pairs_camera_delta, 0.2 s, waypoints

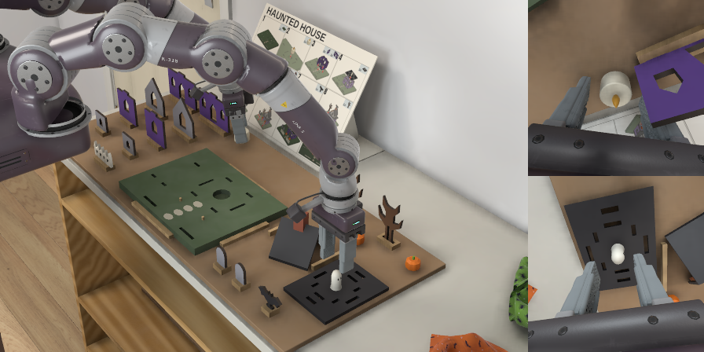R 137 153 1632, 2 84 54, -60 -42 68, 44. L -57 -114 2154, 16 80 58, -3 -59 81, 62. Base. Camera 1107, -2 -84 -54

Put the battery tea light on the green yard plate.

R: position x=+0 y=+0 z=+0 | L: position x=+0 y=+1 z=+0 rotation rx=+0.1 ry=+0.1 rz=-0.1 | base forward=+0 left=+0 turn_left=+0.0
